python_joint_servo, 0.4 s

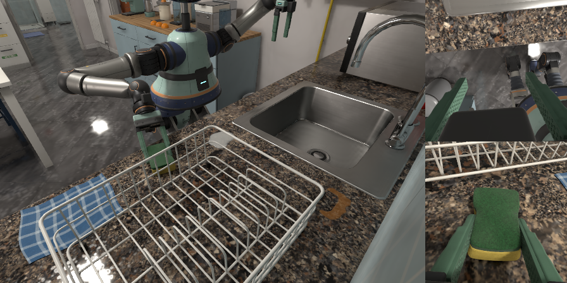R joints 95 97 -92 126 -137 59 64, 470 -471 928, 78 -29 -56, -36 -93 -2, 53. L joints 145 44 -108 89 129 -113 46, 372 251 1118, -1 0 -100, 0 -100 0, 80. Torso joints 220. Camera 957 -718 1380, -58 55 -61, 69 72 -1
right.servo_j([1.651, 1.688, -1.611, 2.200, -2.389, 1.035, 1.121])
right.gripper.move(0.053)
left.servo_j([2.533, 0.776, -1.887, 1.547, 2.255, -1.970, 0.800])
left.gripper.move(0.080)
torso.move(0.220)

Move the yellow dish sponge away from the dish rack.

right.servo_j([1.650, 1.680, -1.610, 2.198, -2.386, 1.049, 1.129])
right.gripper.move(0.080)
left.servo_j([2.533, 0.775, -1.887, 1.546, 2.255, -1.970, 0.800])
